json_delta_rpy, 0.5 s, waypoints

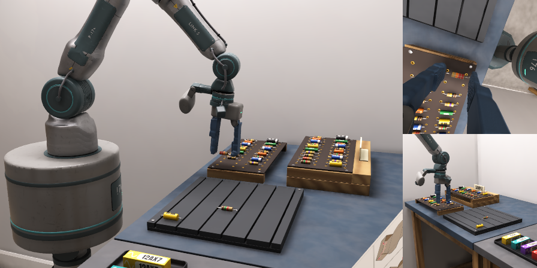R 473 -72 61, -12 4 -99, -91 39 12, 49. Camera 392 -1283 394, 3 97 -23, 100 -3 -1

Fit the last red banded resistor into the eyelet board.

{"arm": {"position": {"x": 18.1, "y": 41.9, "z": -20.7}, "rotation": {"roll": 0.5, "pitch": -0.4, "yaw": 0.0}, "grip": 0.47}}
